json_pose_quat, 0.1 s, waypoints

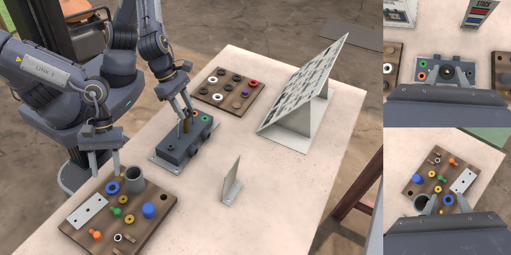R 449 -304 126, 31 -39 -87, -79 -62 0, 48. L 510 -4 147, 50 0 -86, 0 -100 0, 39. Base. Camera 890 -570 806, -36 57 -73, 84 54 1
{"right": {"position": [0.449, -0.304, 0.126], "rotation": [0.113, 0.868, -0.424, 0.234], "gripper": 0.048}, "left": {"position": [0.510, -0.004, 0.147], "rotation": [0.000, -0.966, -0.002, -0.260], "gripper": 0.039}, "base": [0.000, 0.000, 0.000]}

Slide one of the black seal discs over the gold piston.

{"right": {"position": [0.449, -0.303, 0.125], "rotation": [0.114, 0.865, -0.429, 0.234]}, "left": {"position": [0.511, -0.004, 0.137], "rotation": [0.000, -0.966, -0.006, -0.257], "gripper": 0.028}}
